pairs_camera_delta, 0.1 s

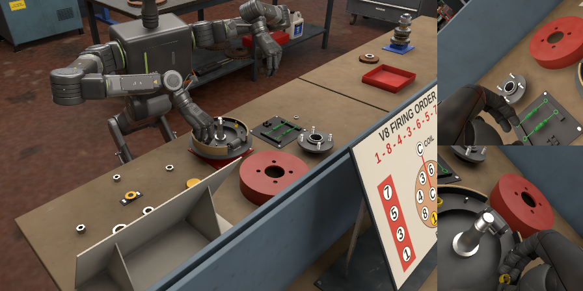R -52 -19 1295, 3 82 58, 85 29 -45, 8, tips 15 35 125, 24 58 126, 6 58 126, -10 42 57, -22 41 52. L 170 -267 1398, 3 82 58, -57 -46 68, 18, tips 15 -30 125, 23 -63 125, 6 -63 125, -10 -40 66, -21 -39 59. Base. Camera 1639, -3 -81 -58

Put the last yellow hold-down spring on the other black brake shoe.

R: position x=+0 y=+0 z=+0 grip=+2 thumb thumb_x=+0 thumb_y=+0 thumb_z=+0 index index_x=+0 index_y=+1 index_z=+0 middle middle_x=+0 middle_y=+2 middle_z=+0 ring ring_x=+0 ring_y=+0 ring_z=+0 little little_x=+1 little_y=-1 little_z=+1 | L: position x=+0 y=+0 z=+0 grip=+1 thumb thumb_x=+0 thumb_y=+0 thumb_z=+0 ring ring_x=+0 ring_y=+0 ring_z=+0 little little_x=+0 little_y=+0 little_z=+0
